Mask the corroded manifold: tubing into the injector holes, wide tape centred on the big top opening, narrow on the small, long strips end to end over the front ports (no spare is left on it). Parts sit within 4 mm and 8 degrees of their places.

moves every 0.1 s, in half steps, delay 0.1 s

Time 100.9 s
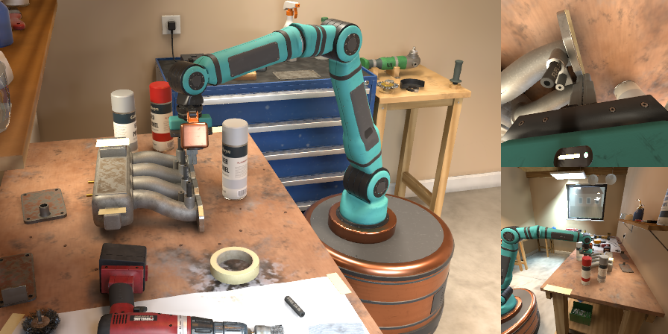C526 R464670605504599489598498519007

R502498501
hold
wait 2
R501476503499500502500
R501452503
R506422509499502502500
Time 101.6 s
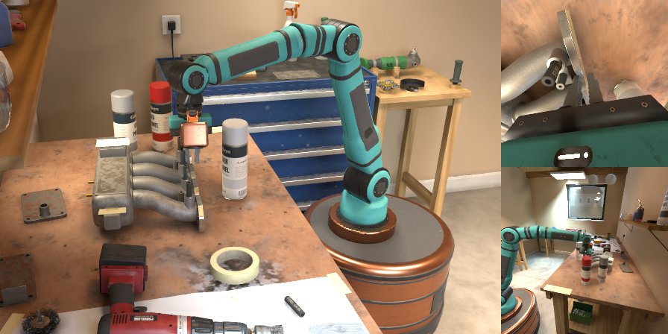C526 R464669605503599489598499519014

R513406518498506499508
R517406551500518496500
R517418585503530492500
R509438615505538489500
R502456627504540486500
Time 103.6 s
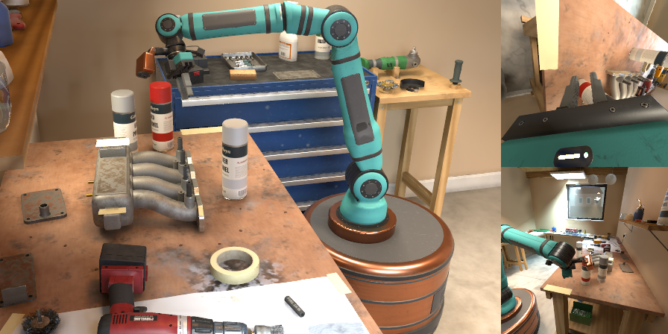C526 R454652689528578444551438440022

R539556561460534474500
R542556560460534474500
R542554560461534475500
R541552558463534476500
R539548554465532477500
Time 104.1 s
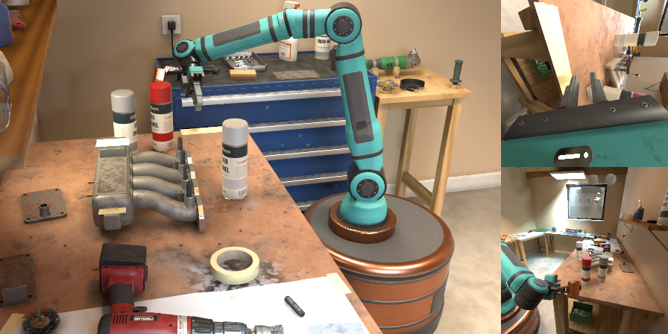C526 R462665702522550416522414454022

R532540542471526482500
R523528531480518487500
R514514516490510494500
R507506507
hold
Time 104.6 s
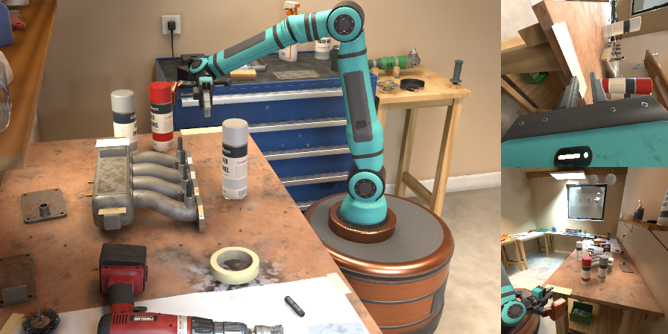C526 R468672711512532406505405468022

R503498499500500500500
hold
hold
R502498497
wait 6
R502498497
hold
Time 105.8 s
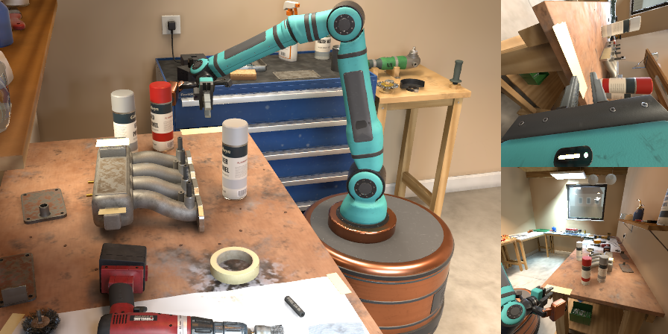C526 R468673711512532406505405468022

hold
hold
R504504498493500500500
R505512496485500497500
R503520495478500498500
R503524495473500497500
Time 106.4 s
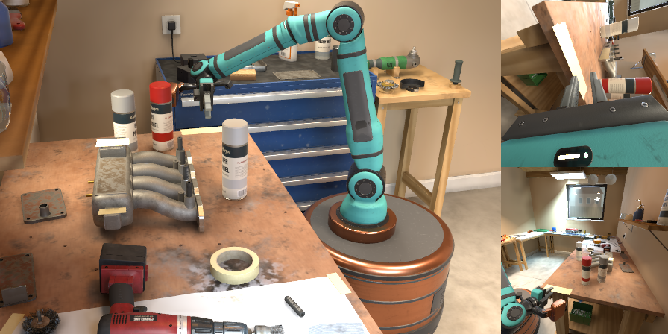C526 R468674710512528405504404472022

R503526495472500496500
R505526496472498496500
R505526492472498496500
R505524484476500497500
R506520475483500496500
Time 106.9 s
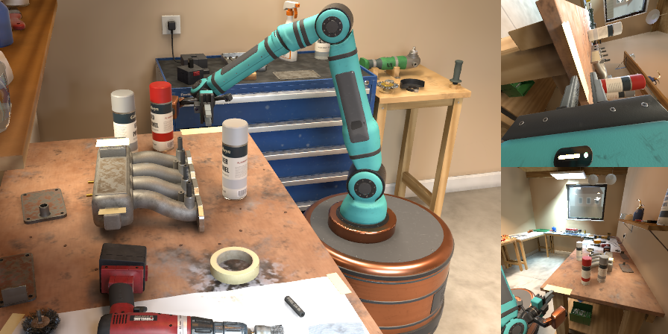C526 R468680709513507401501400493022

R506512468
R507504467
R507500471
R505498482
hold
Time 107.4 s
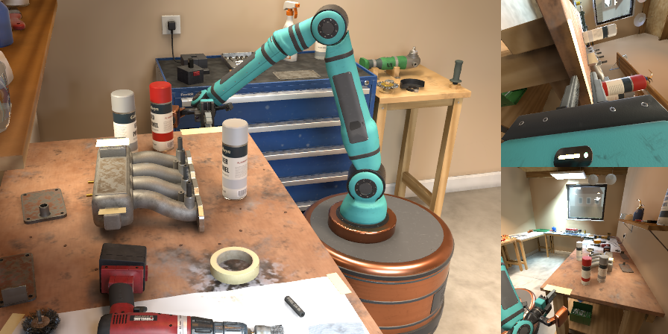C526 R469683704513500401500400500022

hold
R501498498500500500478
hold
hold
hold
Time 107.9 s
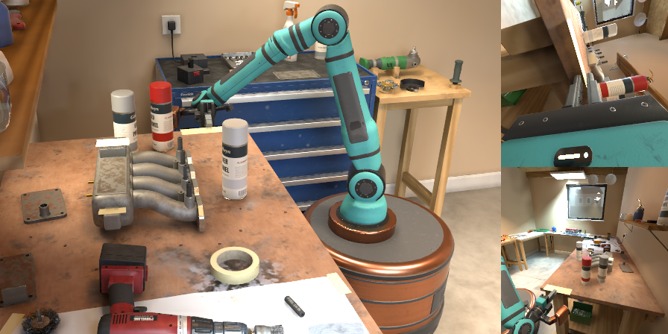C526 R469683702513500401500400500000

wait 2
R502484497
R503470495
R503450492
R503428488499502502500
R503424488501506503500
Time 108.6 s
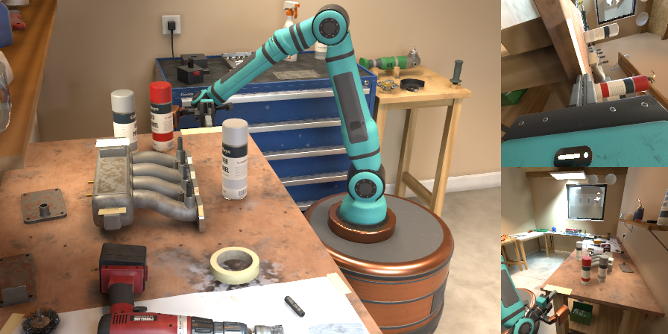C526 R469681702513501401500400499000

R498438492502508504500
R498440492503510507500
R500442488503510507500
R504442483505510508500
R505440477503508507500
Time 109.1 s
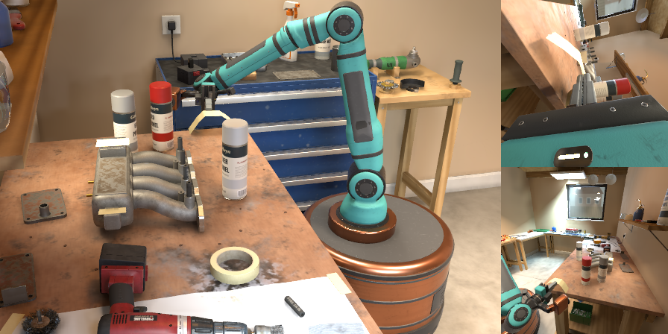C526 R469666700508503400504400497000

R508432465503506507500
R511424450503502507500
R516416434503500507500
R519416426500496507500
R521418419498492506500
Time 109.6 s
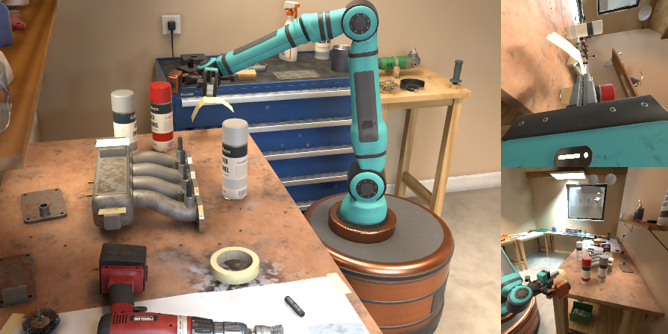C526 R471651691504506400509401494000

R518420416498490506500
R516422413501488506500
R512426410501488506500
R506432406503486507500
R499438402502486508500
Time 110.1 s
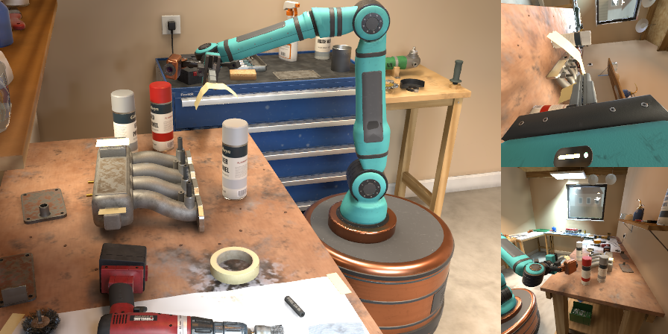C526 R474633672512507401514401495000

R495446397505484508500
R495458392505482508500
R495470390506478509500
R494482387508476510500
R492494386510474514500
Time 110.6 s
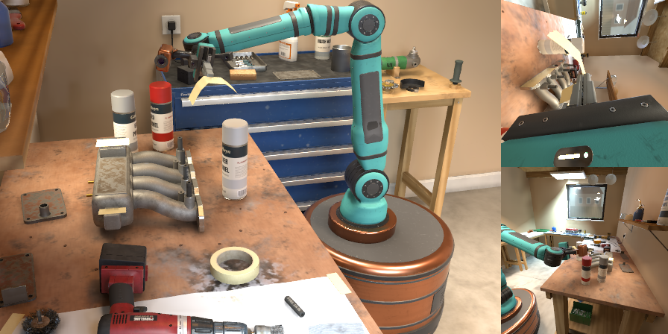C526 R474623652523511403520402493000

R496502388513474518500
R496508395514474523500
R498512404516476527500
R499516413518476528500
R499516421517478530500
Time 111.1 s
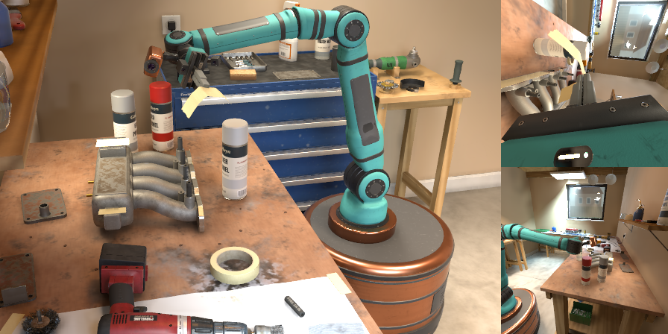C526 R472623624540526412536407489000

R500516426517478530500
R499516431518478531500
R500518433518478531500
R498520437519478534500
R498518440519478534500
